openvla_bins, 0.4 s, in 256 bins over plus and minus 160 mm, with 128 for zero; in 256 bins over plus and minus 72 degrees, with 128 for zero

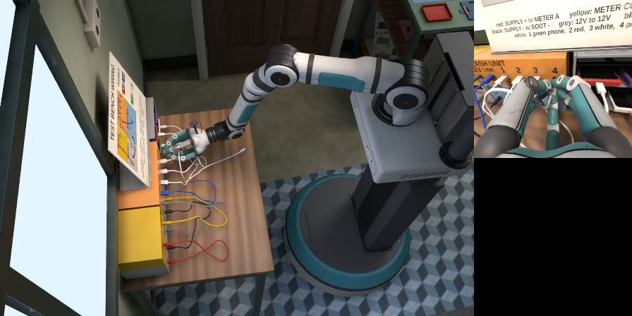R -248 -26 1692, -94 35 -7, -8 0 100, 8, tips 0 -11 146, 11 -5 146, 8 12 147, -6 9 146, -14 -5 146. Base. Camera 2360, 0 -50 -87

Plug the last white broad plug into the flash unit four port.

121 128 127 129 129 131 0 128 131 126 123 129 125 126 124 125 130 125 125 132 129 125 128 128 128
